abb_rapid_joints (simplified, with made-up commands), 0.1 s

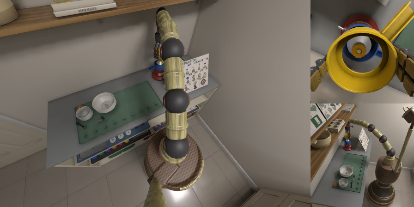R joints 37 44 7 44 0 85 -54, 655 -460 260, 0 1 -100, -31 95 1, 110. Torso joints 140. Base. Camera 31 140 817, 40 -35 -85, -66 -75 0
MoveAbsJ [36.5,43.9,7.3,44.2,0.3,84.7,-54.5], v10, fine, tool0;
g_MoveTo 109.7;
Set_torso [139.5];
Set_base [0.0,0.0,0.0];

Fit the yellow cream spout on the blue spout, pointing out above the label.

MoveAbsJ [36.7,45.1,7.1,43.2,0.2,84.1,-63.7], v80, fine, tool0;
g_MoveTo 100.2;
